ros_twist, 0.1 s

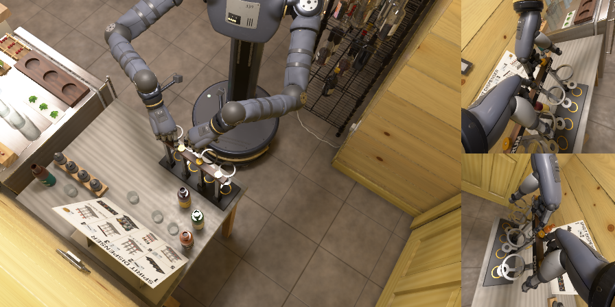R 612 -122 279, 0 0 -100, 72 70 0, 73, tips 15 -12 123, 10 108 122, 6 43 74, -10 40 66, -21 39 60. L 619 -11 287, 0 0 -100, -46 89 0, 66, tips 15 12 123, 20 -94 126, 6 -44 74, -10 -40 66, -21 -39 60. Base. Camera 1161 193 1463, -41 -7 -91, -26 96 4

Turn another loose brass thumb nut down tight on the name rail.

right_twist: {linear: {x: -0.017, y: 0.003, z: 0.002}, angular: {x: 0.00, y: 0.00, z: 0.00}}
right_gripper: {position: 0.071}
right_thumb: {thumb_x: 0.000, thumb_y: 0.000, thumb_z: 0.000}
right_index: {index_x: 0.015, index_y: -0.011, index_z: 0.001}
right_middle: {middle_x: 0.000, middle_y: 0.000, middle_z: 0.000}
right_ring: {ring_x: 0.000, ring_y: 0.000, ring_z: 0.000}
right_little: {little_x: 0.000, little_y: 0.000, little_z: 0.000}
left_twist: {linear: {x: 0.020, y: -0.003, z: 0.001}, angular: {x: 0.00, y: 0.00, z: 0.00}}
left_gripper: {position: 0.077}
left_thumb: {thumb_x: 0.000, thumb_y: 0.000, thumb_z: 0.000}
left_index: {index_x: 0.000, index_y: 0.000, index_z: 0.000}
left_middle: {middle_x: 0.000, middle_y: 0.000, middle_z: 0.000}
left_ring: {ring_x: 0.000, ring_y: 0.000, ring_z: 0.000}
left_little: {little_x: 0.000, little_y: 0.000, little_z: 0.000}
cmd_vel: {linear: {x: 0.000, y: 0.000}, angular: {z: 0.00}}
